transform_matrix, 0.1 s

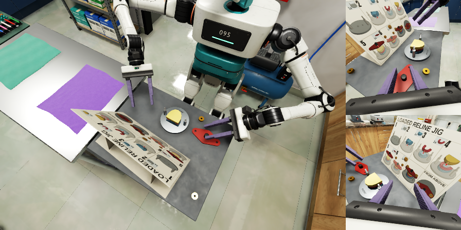R 532 -206 122, 64 45 -61, 57 -82 0, 74. L 499 110 64, 36 -70 -62, -89 -46 1, 44. Base. Camera 796 86 736, -40 -21 -89, -46 89 0
right matrix: 0.504 0.574 0.645 0.532 0.351 -0.819 0.455 -0.206 0.789 -0.003 -0.615 0.122; gripper: 0.074
left matrix: 0.289 -0.887 0.359 0.499 -0.546 -0.461 -0.700 0.110 0.787 0.006 -0.617 0.064; gripper: 0.044
base: 0.000 0.000 0.000

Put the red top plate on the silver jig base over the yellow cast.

left matrix: 0.278 -0.891 0.359 0.500 -0.548 -0.454 -0.702 0.113 0.789 -0.001 -0.615 0.055
